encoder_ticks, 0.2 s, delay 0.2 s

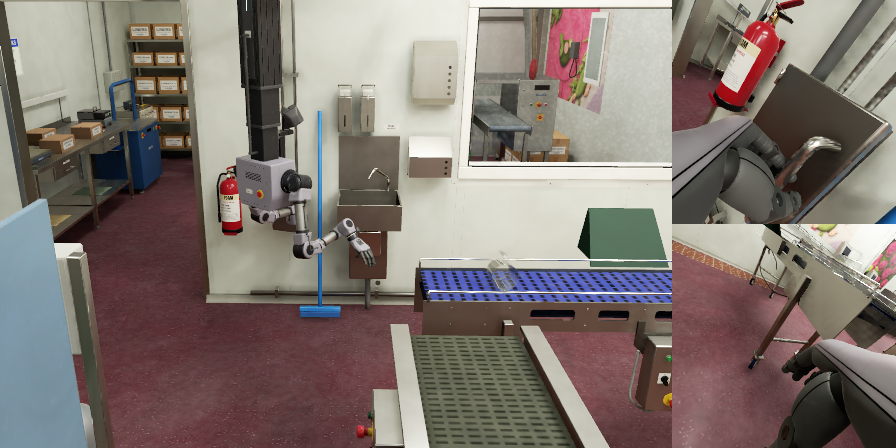R joints -15 13 114 -28 -96 91, 319 -439 802, 8 -5 -100, 1 -100 5, 96, tips 15 -12 123, 26 105 124, 5 106 125, -16 106 122, -40 102 103. L joints 19 7 67 115 51 -21, 640 415 792, 91 23 -34, 25 -97 0, 12, tips 15 -31 125, 21 -55 126, 5 -60 126, -12 -61 122, -32 -64 110. Torso joints 443. Base. Camera -2128 -2422 2116, 70 63 -33, 67 -74 0
1875,2192,3348,1729,955,3082,96,15,-12,123,26,105,124,5,106,125,-16,106,122,-40,102,103,2265,2133,2816,3358,2630,1806,12,15,-31,125,21,-55,126,5,-60,126,-12,-61,122,-32,-64,110,443,0,0,2048

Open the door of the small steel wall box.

1875,2194,3348,1730,955,3083,96,15,-12,123,26,105,124,5,106,125,-16,106,122,-40,102,103,2265,2132,2816,3357,2630,1806,0,15,-39,125,21,-52,126,5,-50,126,-12,-60,122,-30,-54,110,443,0,0,2048
